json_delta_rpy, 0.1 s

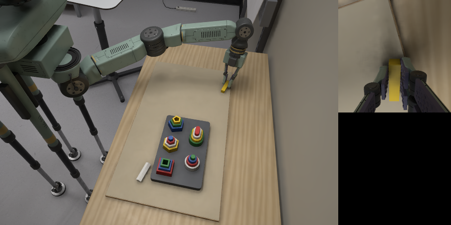R 852 213 36, -6 -20 -98, 95 -32 1, 15. Base. Camera 724 -618 820, -10 61 -79, 98 17 0

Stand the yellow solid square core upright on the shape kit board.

{"arm": {"position": {"x": 0.1, "y": 0.1, "z": 4.2}, "grip": 0.08}}
